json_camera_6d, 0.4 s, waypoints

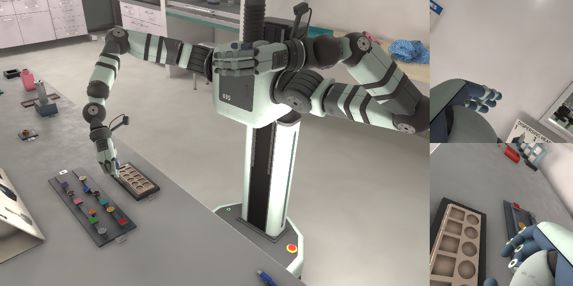R -303 94 1063, 23 84 50, 21 46 -86, 19, tips 13 17 91, 14 61 92, 5 37 62, -9 34 55. L 25 -181 671, -93 -15 33, 36 -47 81, 81, tips 13 10 103, 18 -89 104, 3 -89 105, -11 -90 102. Base. Camera 670, 0 -86 -52
{"right": {"position": [-0.303, 0.094, 1.063], "rotation": [0.950, -0.303, 0.075, 0.214, 0.457, -0.863], "gripper": 0.019, "thumb": [0.013, 0.017, 0.091], "index": [0.014, 0.061, 0.092], "middle": [0.005, 0.037, 0.062], "ring": [-0.009, 0.034, 0.055]}, "left": {"position": [0.025, -0.181, 0.671], "rotation": [-0.029, -0.871, -0.490, 0.363, -0.466, 0.807], "gripper": 0.081, "thumb": [0.013, 0.010, 0.103], "index": [0.018, -0.089, 0.104], "middle": [0.003, -0.089, 0.105], "ring": [-0.011, -0.090, 0.102]}, "base": [0.000, 0.000, 0.000]}

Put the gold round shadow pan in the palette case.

{"right": {"position": [-0.297, 0.127, 1.009], "rotation": [0.933, -0.134, -0.334, -0.240, 0.459, -0.855], "gripper": 0.019, "thumb": [0.013, 0.017, 0.091], "index": [0.013, 0.061, 0.092], "middle": [0.005, 0.037, 0.061], "ring": [-0.009, 0.034, 0.055]}, "left": {"position": [0.025, -0.181, 0.671], "rotation": [-0.028, -0.872, -0.489, 0.363, -0.465, 0.808], "gripper": 0.081, "thumb": [0.013, 0.010, 0.103], "index": [0.018, -0.089, 0.104], "middle": [0.003, -0.089, 0.105], "ring": [-0.011, -0.090, 0.102]}, "base": [0.000, 0.000, 0.000]}
